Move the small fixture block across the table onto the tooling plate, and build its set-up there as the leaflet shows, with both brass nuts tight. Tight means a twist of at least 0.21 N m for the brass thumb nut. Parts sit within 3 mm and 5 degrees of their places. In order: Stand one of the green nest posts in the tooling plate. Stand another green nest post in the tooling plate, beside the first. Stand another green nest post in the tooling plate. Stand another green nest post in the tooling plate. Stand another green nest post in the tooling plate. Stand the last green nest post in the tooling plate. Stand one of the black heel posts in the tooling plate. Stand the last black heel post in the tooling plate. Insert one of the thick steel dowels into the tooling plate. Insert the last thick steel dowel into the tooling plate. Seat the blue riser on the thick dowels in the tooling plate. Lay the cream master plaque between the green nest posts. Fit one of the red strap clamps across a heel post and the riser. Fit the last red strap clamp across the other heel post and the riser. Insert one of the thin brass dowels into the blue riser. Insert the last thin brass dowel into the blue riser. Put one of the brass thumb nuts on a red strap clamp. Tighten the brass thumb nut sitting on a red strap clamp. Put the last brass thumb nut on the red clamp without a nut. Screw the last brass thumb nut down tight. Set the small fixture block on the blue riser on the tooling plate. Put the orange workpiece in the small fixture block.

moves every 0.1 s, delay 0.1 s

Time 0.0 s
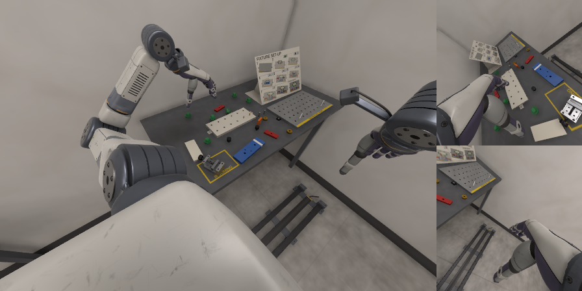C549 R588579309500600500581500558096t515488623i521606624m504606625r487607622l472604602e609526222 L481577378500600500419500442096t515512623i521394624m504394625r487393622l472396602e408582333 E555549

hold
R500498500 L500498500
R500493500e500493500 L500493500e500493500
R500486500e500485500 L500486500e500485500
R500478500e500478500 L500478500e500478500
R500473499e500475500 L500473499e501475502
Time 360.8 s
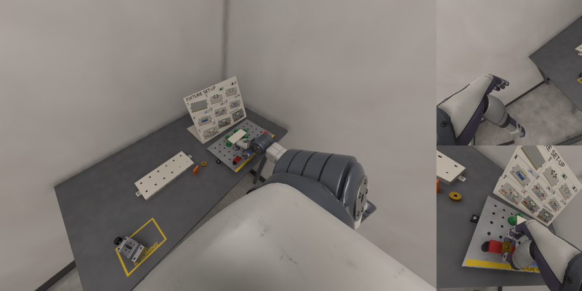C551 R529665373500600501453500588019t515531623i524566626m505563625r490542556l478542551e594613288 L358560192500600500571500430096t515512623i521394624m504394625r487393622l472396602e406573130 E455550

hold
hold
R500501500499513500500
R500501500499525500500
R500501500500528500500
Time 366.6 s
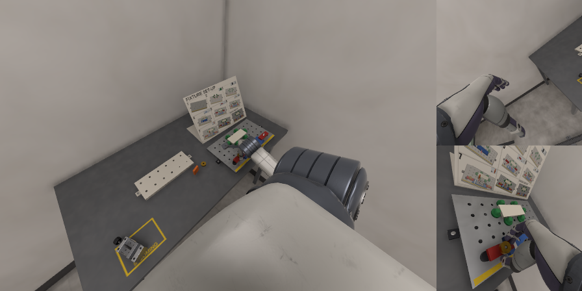C551 R529665373501600500497500600033t515523624i524571625m506571625r490540563l478539558e579625284 L358560192500600500571500430096t515512623i521394624m504394625r487393622l472396602e406573130 E455550

R500500500500442501500i500496500m500496500
R500499500500462501500t500503500i500501500m500495500
R500499500500483502500t500503500m500501500
Rm500502500
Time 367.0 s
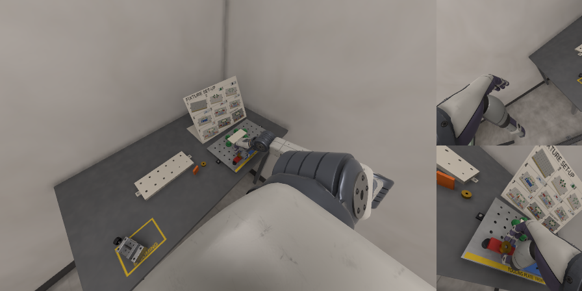C551 R528665373501600500438501578025t515527624i524569625m506566625r490540566l479539560e601600298 L358560192500600500571500429096t515512623i521394624m504394625r487393622l472396602e406572130 E455550

Rt501503499i499498499m500497499
Rt502511497i499493499m500491498r500500497l500500498
Rt502515496i499492499m500490497l501500497
Rt502518494i499491498m500489496r500500497
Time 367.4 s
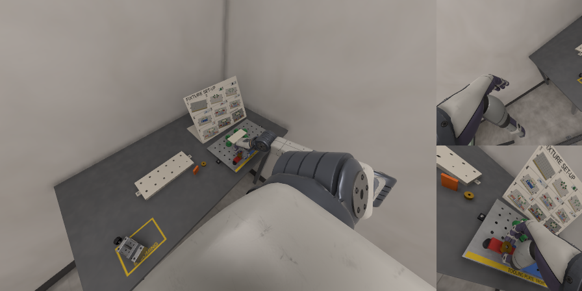C551 R529665373500600500437500578023t515529624i523568625m506566625r490540566l479539559e603598299 L358560192500600500571500430096t515512623i521394624m504394625r487393622l472396602e406572130 E455550

R500500500500507500500t503523492i499490497m499488495r500500497l501501497
R500501500500519499500
R500502500500529500500t504525491i498488497m499486495r500500497l500500498
R500502500500533500500t506528489i498487496m499484493r500500497l500500498
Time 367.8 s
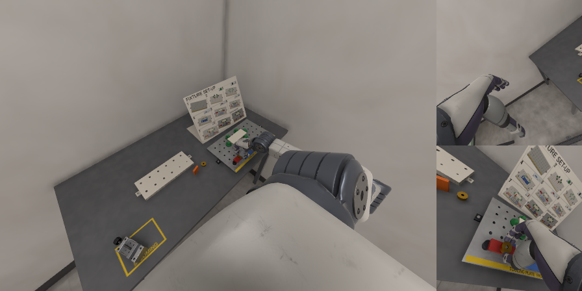C551 R529665373500600500445500583020t513530623i524566625m506565625r490540562l479540556e600603296 L358560192500600500571500430096t515512623i521394624m504394625r487393622l472396602e406572130 E455550

R501502500500527500500t509532487i498486496m499482492l500500498
R501502501500516499500t513533485m499480491r499501497l500501498
Rt514532486i497486495m500482492l500501498
Rt516532486i496486495
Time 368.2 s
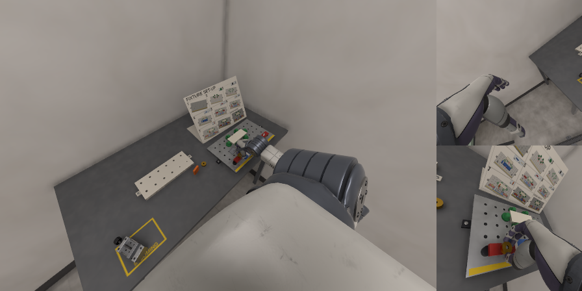C551 R528665373500600500477500597017t507532622i526564625m505564625r490541558l479540553e591616287 L358560192500600500571500430096t515512623i521394624m504394625r487393622l472396602e406572130 E455550

hold
Rt517532486i495485495r500501499l500501499
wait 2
R501502501499509500500t518532485r500501499
R501502501499516500500
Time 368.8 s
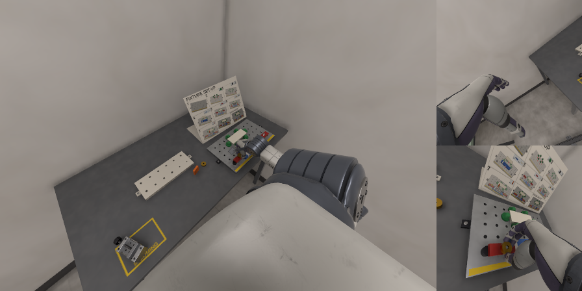C551 R528665373500600500478500597017t507532623i525565625m505564625r490542556l478542551e590616287 L358560192500600500571500430096t515512623i521394624m504394625r487393622l472396602e406572130 E455550

R500502501500518500500t519532485i496484494
R500502501500514499500
R501502501500509499500t520533485
hold
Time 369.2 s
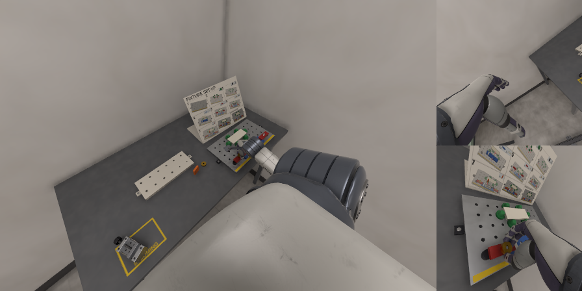C550 R528665373500600500497500600018t512531623i525564625m505564625r490543556l478542551e584622285 L358560192500600500571500430096t515512623i521394624m504394625r487393622l472396602e406572130 E455550

hold
hold
R502502501499509500500
R502502501499517500500e481512498
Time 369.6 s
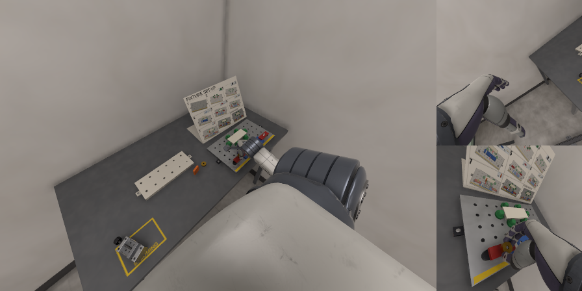C551 R528665373500600501499499600018t514531624i525564625m505564625r490543556l478542551e582623284 L358560192500600500571500430096t515512623i521394624m504394625r487393622l472396602e406572130 E455550

R502502501500519500500
R502502501500515500500
R503502501500509500500
hold
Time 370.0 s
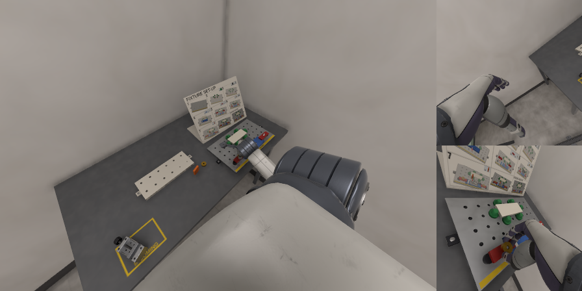C551 R528665373500600501520499598019t513531624i526564624m505565625r490543556l478542551e576627283 L358560192500600500571500430096t515512623i521394624m504394625r487393622l472396602e406573130 E455550

R503502501499502499500
hold
Rt515534484i495484494m500482491
hold
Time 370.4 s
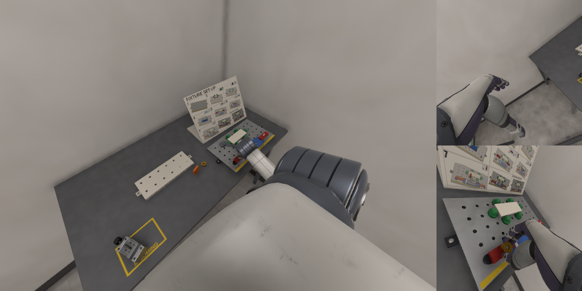C551 R528665373500600500521500598019t513530624i526564624m505565625r490543556l478542551e574628283 L358560192500600500571500430096t515512623i521394624m504394625r487393622l472396602e406573130 E455550

hold
Rt508518494i498491497m501491496
Rt498500500i501499500m500502501
R500501501t498498500i501501500m500504501
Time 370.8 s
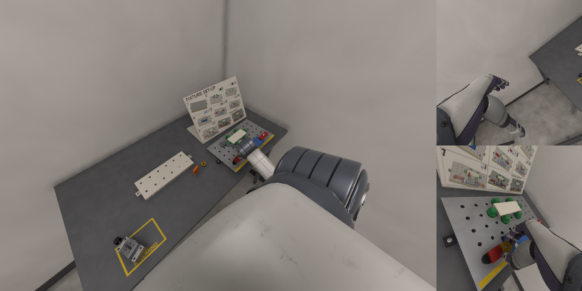C551 R528665373500600500522500598020t516530624i524566625m505563624r490543556l478542551e574628283 L358560192500600500571500430096t515512623i521394624m504394625r487393622l472396602e406573130 E455550

Rt498497500i501503500m499506501
Rt500492500i501507500m500509501r500499502l500499501
Rt501492500i500508500m501506500r500497503l501497503
Rt501495500i499503500r500498506l501498505
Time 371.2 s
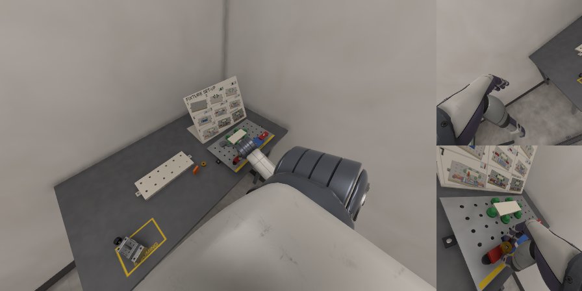C551 R529665373500600500522500597029t513525624i525569625m505569625r490542556l478541551e574628283 L358560192500600500571500430096t515512623i521394624m504394625r487393622l472396602e406573130 E455550

Rt501499500r500499504l500499503
Rr500500503l500500502
Rr500500502l500500502
Rr500500502
Rr500500502
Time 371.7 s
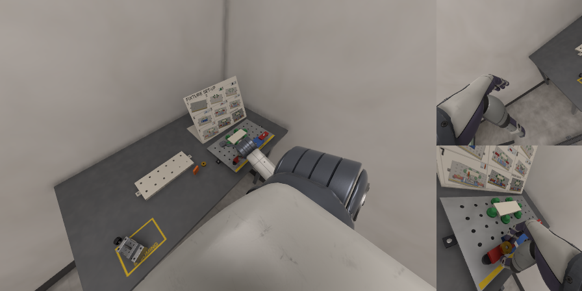C551 R529665373500600500522500597037t515521624i524572625m506572625r490540563l478539557e574628283 L358560192500600500571500430096t515512623i521394624m504394625r487393622l472396602e406573130 E455550

Rr500500502l501500502
R500499500r500500502
R500493500r500500502
R499486500t500498500i499503500m501503500l500500501
R492479499500497500500
R482476498500493500500
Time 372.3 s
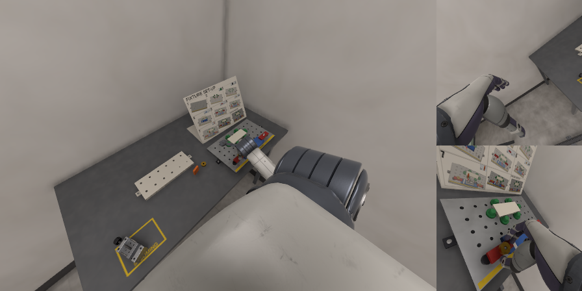C551 R528663373500600500522500597037t515520624i524573625m506573625r490540566l479539559e574628284 L358560192500600500571500430096t515512623i521394624m504394625r487393622l472396602e406573130 E455550

R468479496500487500500m500501500
R457485494500482500500e497499520
R451491493500480500500
R451493494500479500500
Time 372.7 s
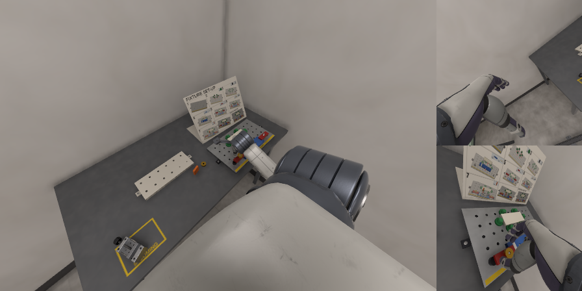C551 R520655371500600500511500599041t515519624i523575625m507575625r490540566l479539559e573627289 L358560192500600500571500430096t515512623i521394624m504394625r487393622l472396602e406573130 E455550

R450495494499479501500
R451496494499479500500
R451499493500480500500
R451503493500480500500
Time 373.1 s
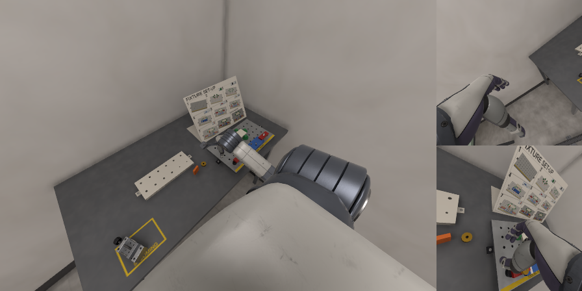C551 R498653368501600500479500598041t515519624i523575625m507575625r490540566l479539559e568628298 L358560192500600500571500430096t515512623i521394624m504394625r487393622l472396602e406572130 E455550

R453512493500480501500
R458521495500482501500
R473532496500488501500
R487538498
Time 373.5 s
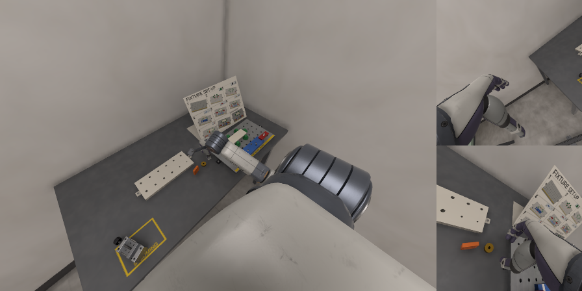C551 R482655366501600500457500590041t515519624i523575625m507575625r490540566l479539559e561629304 L358560192500600500571500430096t515512623i521394624m504394625r487393622l472396602e406572130 E455550

R498535499
R500527499
R501515500
R500506500500500500500
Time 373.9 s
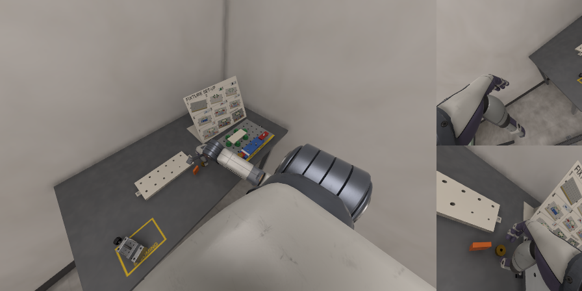C551 R477668365501600500450500587041t515519624i523575625m507575625r490540566l479539559e560630302 L358560192500600500571500430096t515512623i521394624m504394625r487393622l472396602e406572130 E455550

hold
hold
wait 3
R500506501
R501512501
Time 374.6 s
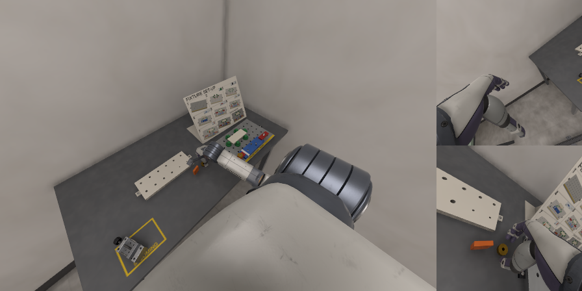C551 R477671365501600500450500587041t515519624i523575625m507575625r490540566l479539559e559630301 L358560192500600500571500430096t515512623i521394624m504394625r487393622l472396602e406572130 E455550

R501515500
R500514500500499501500
R500509500
hold
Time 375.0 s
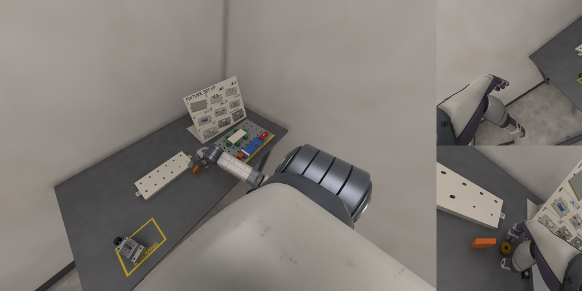C551 R477676366500600500450500586041t515519624i523575625m507575625r490540566l479539559e559631300 L358560192500600500571500430096t515512623i521394624m504394625r487393622l472396602e406572130 E455550

hold
Rt500504500i500496500m500495500
hold
Rt500504500m500495500
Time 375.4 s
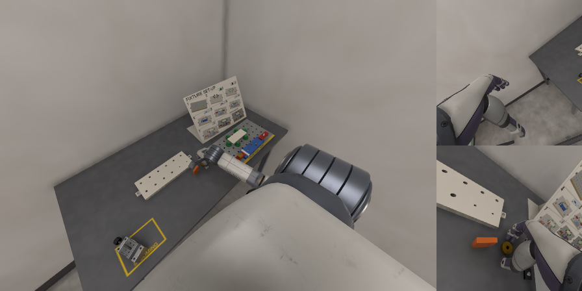C551 R477677366500600500449500586037t515521624i523573625m507573625r490540566l479539559e560630300 L358560192500600500571500430096t515512623i521394624m504394625r487393622l472396602e406572130 E455550

Rt500503500i500497500m500495500
Rt500503500i500497500m500495500
Rt500503500m500495500
Rt500503500i500497500m500495500
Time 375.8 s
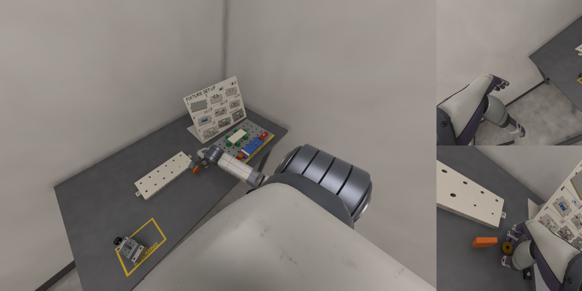C551 R477677366500600500449500586028t515525624i523569625m506567625r490540566l479539559e560630300 L358560192500600500571500430096t515512623i521394624m504394625r487393622l472396602e406572130 E455550

Rt500503501i500497501m500495500
Rt500499501i500497501m500500499
Rt500499500i500496500m500501499
Ri500494499
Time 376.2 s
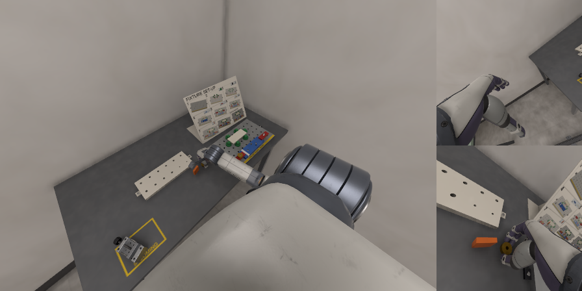C551 R477677366500600500449500586026t515525625i523566626m507565625r490540566l479539559e560630300 L358560192500600500571500430096t515512623i521394624m504394625r487393622l472396602e406572130 E455550

Rt500507499i500498500m500498500
Rt501512498i500498499m500496499r500501498l500500498
Rr500500497l501500497
Rt501509498i499496499r500500497
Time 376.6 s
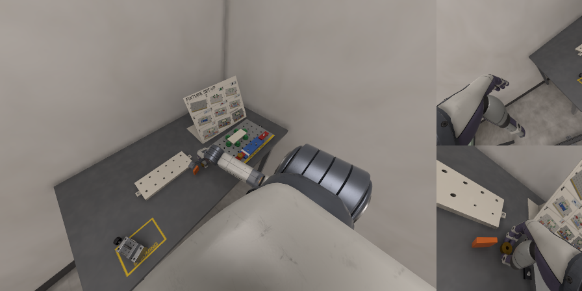C551 R477677366500600500449500586023t515527625i524566626m507565625r490540565l479539558e560630300 L358560192500600500571500430096t515512623i521394624m504394625r487393622l472396602e406572130 E455550

Rt501509498i499494499m499495499r500500497l501501497
Rt501511497m499494498r500500497
Ri499494498r500500497l500500498
Rr500500497l500500498
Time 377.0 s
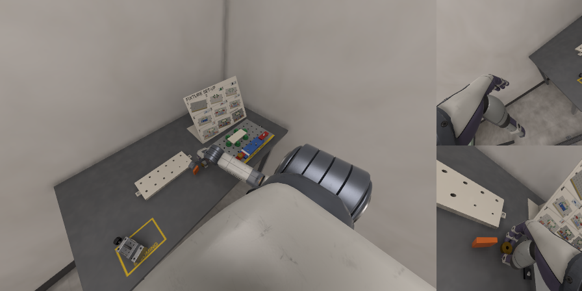C551 R477677366500600500449500586022t515527625i524565626m506564625r490540562l479540555e560630300 L358560192500600500571500430096t515512623i521394624m504394625r487393622l472396602e406572130 E455550

Rm500496498l500500498
Rr500501497l500501498
hold
hold
R500494500r499501499l500501499
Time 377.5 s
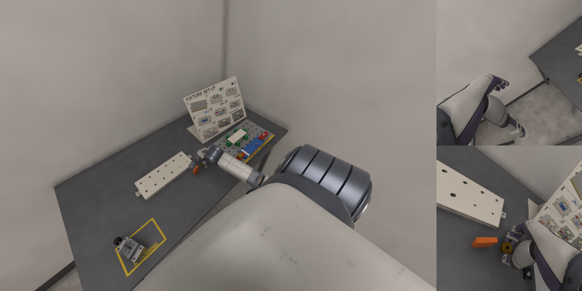C551 R477677366500600500449500586022t515528624i524566625m506564625r490541557l479540552e560630300 L358560192500600500571500430096t515512623i521394624m504394625r487393622l472396602e406572130 E455550

R500487500
R500477500
R500468501r500501499
R506458504e507492515
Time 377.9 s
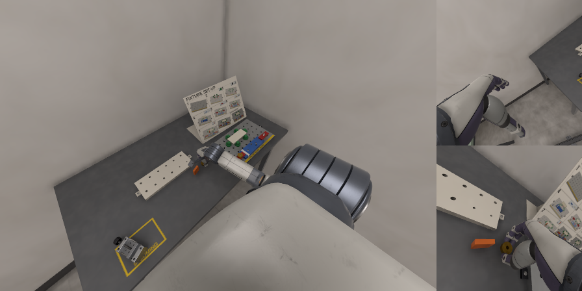C551 R477672365500600500449500586022t515528624i524566625m506564625r490542557l478541551e560630301 L358560192500600500571500430096t515512623i521394624m504394625r487393622l472396602e406572130 E455550

R515455508
R531465516t502512497i499492498m500495498
R544480523t502514497m500494498r500501500
R553490528t502515496i499491498
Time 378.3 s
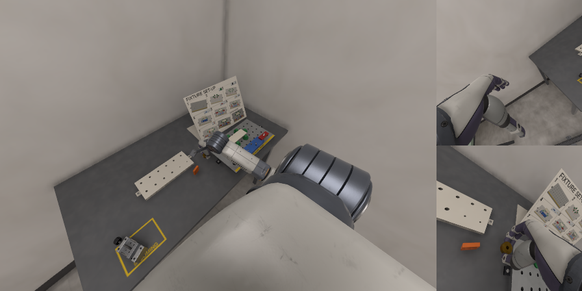C551 R482657369500600500449499586022t515528624i524566625m506564625r490542556l478542551e565626306 L358560192500600500571500430096t515512623i521394624m504394625r487393622l472396602e406573130 E455550

R554493529
R554495528m500494498
R553496527
R554496528
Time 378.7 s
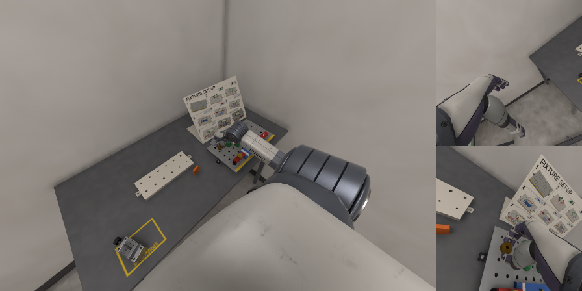C551 R502654379499600500449500586021t515528624i524565626m506564625r490543556l478542551e579618308 L358560192500600500571500430096t515512623i521394624m504394625r487393622l472396602e406573130 E455550

R553496528500501499500
R553497529
R553498528
R554499528
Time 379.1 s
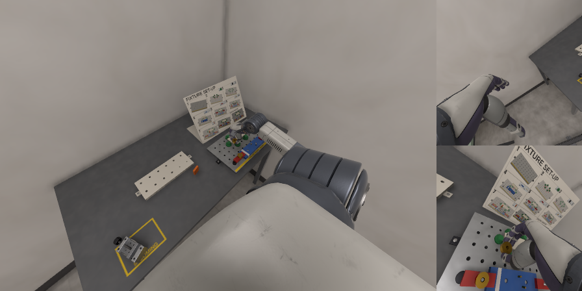C551 R523652391500600500450500586021t515528624i524565626m506564625r490543556l478542551e590609308 L358560192500600500571500430096t515512623i521394624m504394625r487393622l472396602e406573130 E455550

R554499528
R553499528
R553499528
R553501528501500499500
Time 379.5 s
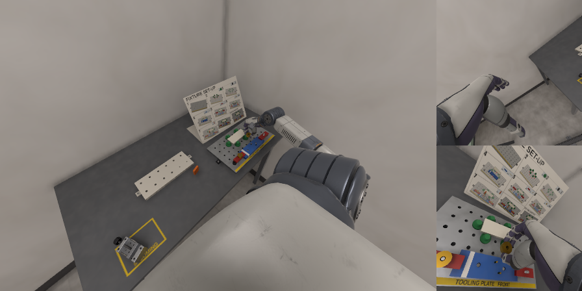C551 R544652402500600500450500586021t515528624i524565626m506564625r490543556l478542551e595602309 L358560192500600500571500430096t515512623i521394624m504394625r487393622l472396602e406573130 E455550

R552501528
R548506525
R540512521
R524519513
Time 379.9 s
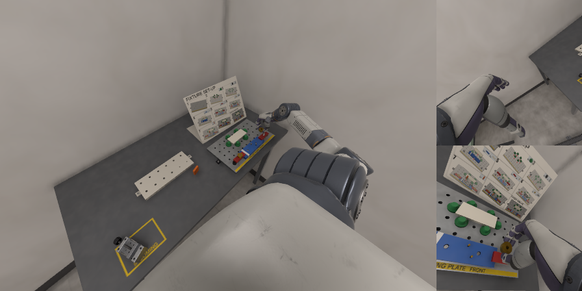C551 R562652411501600500450500586021t515528624i524565626m506564625r490543556l478542551e596598313 L358560192500600500571500430096t515512623i521394624m504394625r487393622l472396602e406573130 E455550

R510519506
R500514500
R499505499t501509498i498493498m501496499
hold
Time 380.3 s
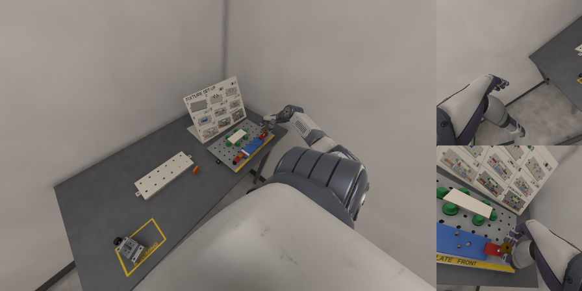C551 R571659416501600500450500586021t515528624i524565626m506564625r490543556l478542551e593600316 L358560192500600500571500430096t515512623i521394624m504394625r487393622l472396602e406572130 E455550

hold
R500500500t502510498
hold
hold
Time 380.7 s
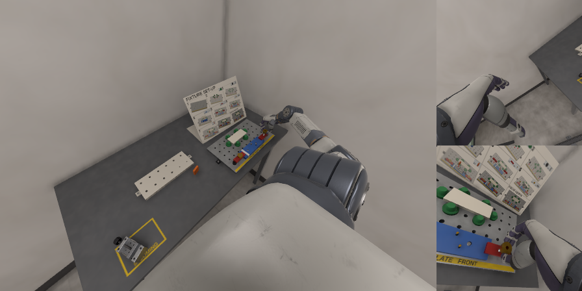C551 R571660416501600501450500586022t515527625i524565626m507564625r490543556l478542551e593600316 L358560192500600500571500430096t515512623i521394624m504394625r487393622l472396602e406573130 E455550

R500502500500500501500
R500504500500500502500
R500506499500500502500
R500507499
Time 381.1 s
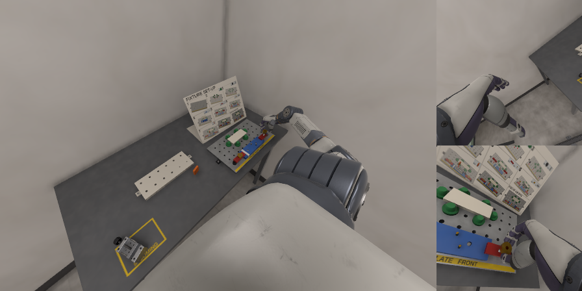C551 R571660416500600501450499586022t515527625i524565626m507563625r490543556l478542551e593600316 L358560192500600500571500430096t515512623i521394624m504394625r487393622l472396602e406572130 E455550

R500506500
R500505500
hold
hold
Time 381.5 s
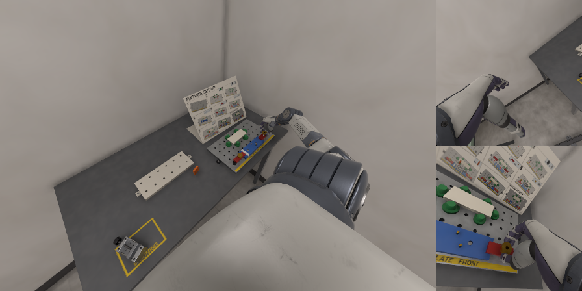C551 R571663416499600501450499586022t515527625i524565626m507563625r490543556l478542551e592601316 L358560192500600500571500430096t515512623i521394624m504394625r487393622l472396602e406572130 E455550

hold
R500501500
R499503499499500499500
R499504499
R499503499
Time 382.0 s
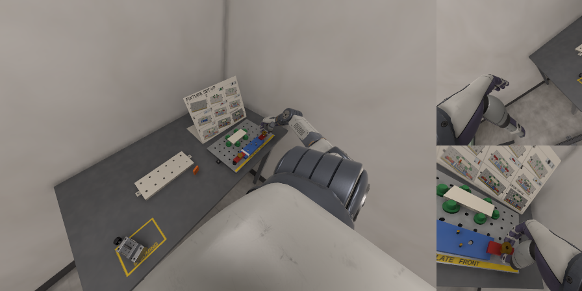C551 R570664416499600500450499586022t515527625i524565626m507564625r490543556l478542551e592602316 L358560192500600500571500430096t515512623i521394624m504394625r487393622l472396602e406572130 E455550

Rt502512497m499495498
R499502498500502500500t502514497i499492498m499494498
R499502499500516500500t502515496i499491497m500493497e495514490
R500502499500532500500e492521483
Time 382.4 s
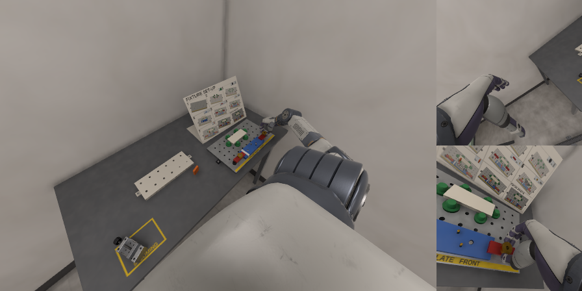C551 R570664416500600500450500587022t514527625i524565625m506564625r490543556l478542551e591602316 L358560192500600500571500430096t515512623i521394624m504394625r487393622l472396602e406573130 E455550

R499502499500543500500
R499501499500549500500t505514496i498492498
R499501499500553500500
R499501499500558500500
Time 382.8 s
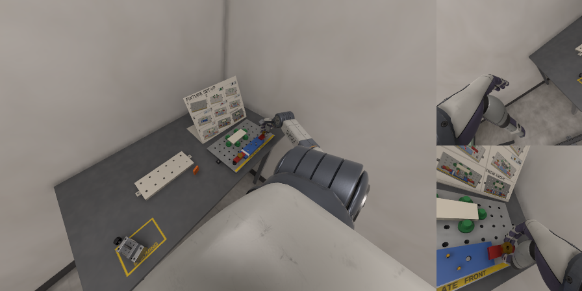C551 R570664416500600500498500600021t513528624i524565625m507564625r490543556l478542551e587610311 L358560192500600500571500430096t515512623i521394624m504394625r487393622l472396602e406572130 E455550

R498501500500561499500
R498501501500565499500
R498501501500566499500
R498501501500566499500
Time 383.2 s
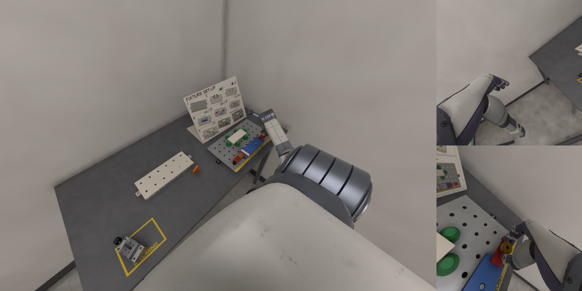C551 R570664416499600501570500571022t514528624i523565625m507564625r490543556l478542551e569620315 L358560192500600500571500430096t515512623i521394624m504394625r487393622l472396602e406572130 E455550

R498501502500565499500
R498500502500558499500
R498500502500550500500
R499500502500543500500
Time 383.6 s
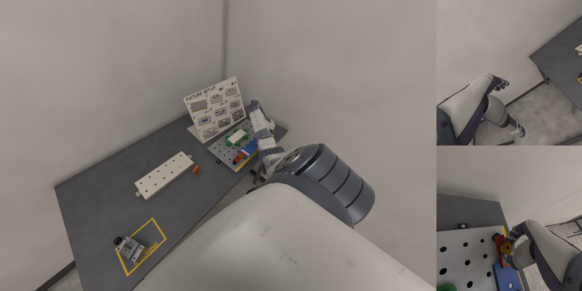C551 R570664416500600501600500494021t513528624i523565625m507564625r490543556l478542551e548615333 L358560192500600500571500430096t515512623i521394624m504394625r487393622l472396602e406572130 E455550

R499499502500533500500t503508499i499495499m500496499
R499498502500518500500t500501500i500499500m500499500
R499497502500505500500t500498500i500502500m500502500
R499497502500498500500t500496500i500504500m500503500
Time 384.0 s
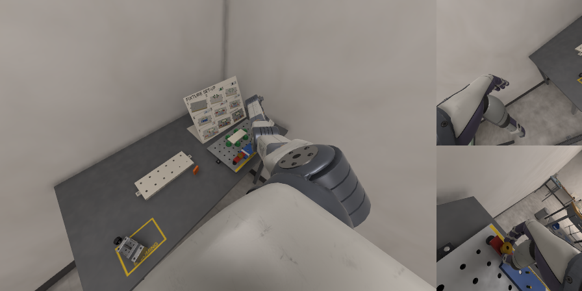C551 R570664416501600501588500453022t513528624i523565626m507564625r490543556l478542551e541602346 L358560192500600500571500430096t515512623i521394624m504394625r487393622l472396602e406573130 E455550

R500497501500488500500t501495499i500504499m500503499
R500499501500472500500t500496500m500502499
R500501499500457500500i500501500
R500501499500448500500e534540451
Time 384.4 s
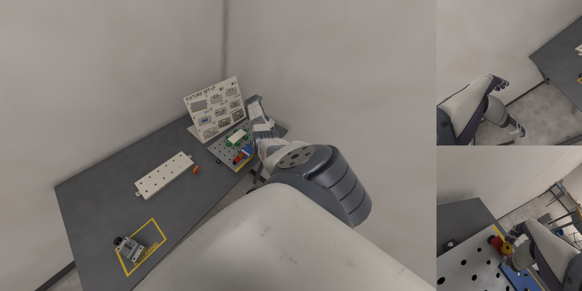C551 R570663416501600501594500467032t513523624i523570625m507569625r490543556l478542551e543608341 L358560192500600500571500430096t515512623i521394624m504394625r487393622l472396602e406572130 E455550

R501500498500444500500t501500500m500501500r500499502l500499501
R501500499500442500500t501501500r500498503
R501500499500441500500r500499503l500498505e552509457
R501500500500440500500t501501500r500499506
